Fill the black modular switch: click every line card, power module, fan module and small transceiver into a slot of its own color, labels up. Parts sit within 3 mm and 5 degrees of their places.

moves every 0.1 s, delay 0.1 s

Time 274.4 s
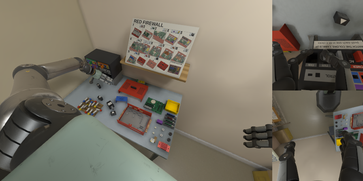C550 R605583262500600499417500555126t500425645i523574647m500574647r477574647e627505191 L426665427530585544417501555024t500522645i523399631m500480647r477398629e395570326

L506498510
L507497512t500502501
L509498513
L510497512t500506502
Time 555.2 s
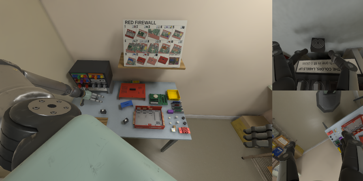C550 R606583262500600499417500555126t500425645i523574647m500574647r477574647e627505191 L404688389517586548406500534057t500540645i523399630m500465646r477401632e386558316

L500508499r500496496
Lr500496496
hold
hold
L501499497t500498500m500502500
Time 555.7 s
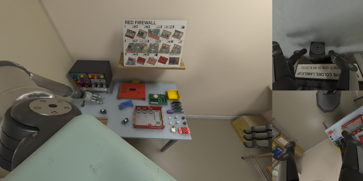C550 R605583262500600499417500555126t500425645i523574647m500574647r477574647e627505191 L404692389517586547406500534062t500541645i523399630m500462647r477401633e387561318

L501499496t500495500m500505500r500496496
hold
L500499498t500495500m500505500
Lt500495500m500505500
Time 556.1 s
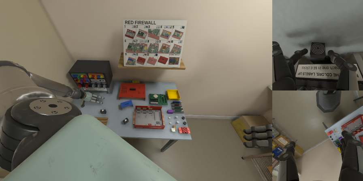C550 R605583262500600499417500555126t500425645i523574647m500574647r477574647e627505191 L404692388517586548406500534055t500538645i523399630m500465647r477402633e387561318

Lt500495500m500505500
Lt500495500m500505500
Lt500495500m500506500
Lt500495500m500506500
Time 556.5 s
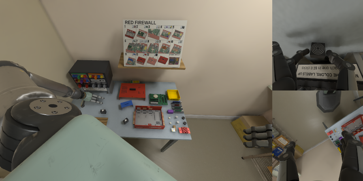C550 R605583262500600499417500555126t500425645i523574647m500574647r477574647e627505191 L404692388517586547406500534045t500533645i523399630m500470647r477402633e387561318

L500498498t500495500m500506500
L500493497t500499500m500501500
L500488496500499500500t500495499m500509497r500496497
L500490491500495500500t500491498i500503502m500516495r500499500
